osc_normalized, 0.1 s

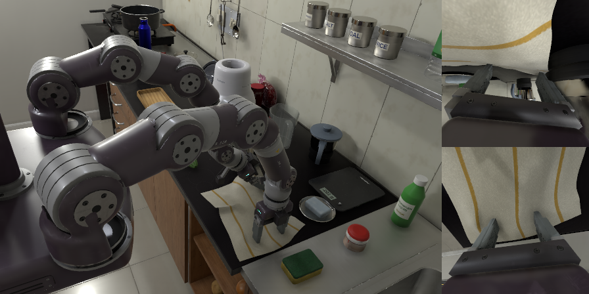R 536 -80 13, 0 0 -100, 100 -1 0, 75. L 636 136 38, 74 1 -68, 17 97 19, 93. Base. Camera 56 -612 789, 40 72 -57, 89 -45 6

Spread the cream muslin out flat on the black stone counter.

[-0.004, 0.002, 0.000, -0.003, -0.013, 0.000, -0.38, 0.000, 0.000, 0.000, 0.000, 0.000, 0.000, -1.00, 0.000, 0.000, 0.000]
